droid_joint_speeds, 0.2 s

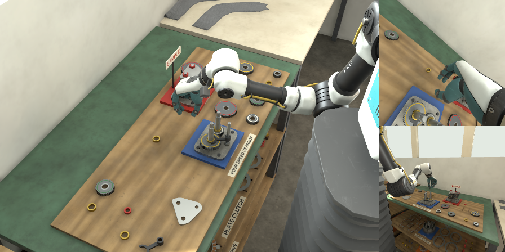R joints 2 18 108 3 -76 26, 453 -345 151, 0 1 -100, 93 -36 0, 27, tips 15 26 124, 24 68 125, 6 68 126, -10 40 66, -21 39 60. Torso joints 440. Camera 415 652 1074, 2 -71 -70, -100 -4 1

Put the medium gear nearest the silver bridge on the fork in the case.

[0.67, -0.15, -1.20, 0.05, 0.58, -0.43, 0.72, 0.000, 0.000, 0.000, 0.000, 0.000, 0.000, 0.000, 0.000, 0.000, 0.000, 0.000, 0.000, 0.000, 0.000, 0.000, 0.000]
